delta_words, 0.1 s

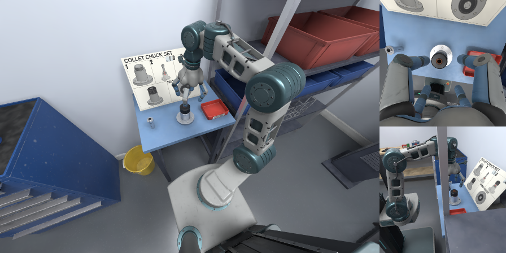R -5 422 487, -9 99 6, 96 10 -26, 91, tips 0 -53 157, 57 0 158, 0 57 158, -57 0 158. Camera 605, 0 81 58, 100 0 0

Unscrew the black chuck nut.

R left 21 down 31 away 6 tipnear 4 cw 2 tipright 5 close 17t500505500i488500500m500488500r512500500
